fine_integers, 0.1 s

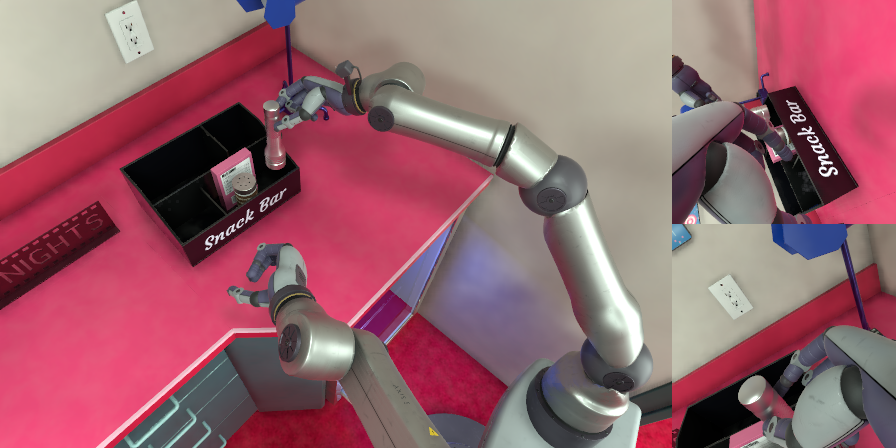R 769 -254 224, 53 69 -49, 73 -66 -15, 1, tips 18 33 136, 24 69 138, 5 32 78, -11 28 70. L 642 30 171, 85 13 -51, -6 99 14, 32, tips 16 -14 137, 26 -88 138, 5 -37 98, -11 -31 88. Camera 364 262 851, 25 -49 -84, -87 -50 3
76861,-25414,22396,-21758,-8498,-11606,106,1765,3293,13644,2406,6921,13755,550,3175,7826,-1102,2785,7021,64198,3004,17056,191,21144,1864,3203,1645,-1382,13687,2583,-8812,13830,550,-3657,9825,-1088,-3062,8816

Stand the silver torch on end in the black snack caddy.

76943,-25398,20077,-21846,-8443,-11397,0,2699,7173,11896,2105,3106,11652,550,3172,7893,-1100,2787,7004,64222,3002,17054,183,21141,1869,3177,1642,-1391,13688,2575,-8794,13833,550,-3664,9829,-1088,-3066,8830
